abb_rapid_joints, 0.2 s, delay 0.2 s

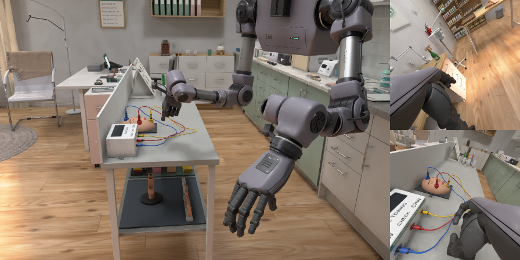R joints 1 -1 102 -36 -109 125, 382 -376 138, 30 -9 -95, -61 -78 -12, 8, tips 16 30 109, 22 63 110, 5 43 74, -11 40 66, -27 37 59. L joints 22 23 85 23 -71 -2, 592 425 184, 0 0 -100, -100 0 0, 96, tips 15 12 123, 26 -105 124, 5 -106 125, -16 -106 122, -40 -102 103. Torso joints 574. Base. Camera 997 823 559, -52 -79 -33, -84 55 1
T_ROB_R: MoveAbsJ [1.3,-1.2,102.5,-35.9,-108.7,124.6], vmax, fine, tool0;
T_ROB_R: g_MoveTo 8.1;
T_ROB_R: Set_thumb [15.6,29.9,108.8];
T_ROB_R: Set_index [22.3,62.8,109.5];
T_ROB_R: Set_middle [5.0,43.2,73.9];
T_ROB_R: Set_ring [-11.3,40.3,65.9];
T_ROB_R: Set_little [-27.0,37.2,59.5];
T_ROB_L: MoveAbsJ [22.0,22.7,85.3,23.3,-70.7,-1.8], vmax, fine, tool0;
T_ROB_L: g_MoveTo 96.0;
T_ROB_L: Set_thumb [15.0,12.0,123.1];
T_ROB_L: Set_index [25.9,-105.4,124.4];
T_ROB_L: Set_middle [5.0,-106.2,125.3];
T_ROB_L: Set_ring [-16.1,-106.3,121.7];
T_ROB_L: Set_little [-39.7,-102.0,103.2];
Set_torso [573.8];
Set_base [0.0,0.0,0.0];

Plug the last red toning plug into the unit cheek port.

Stop;
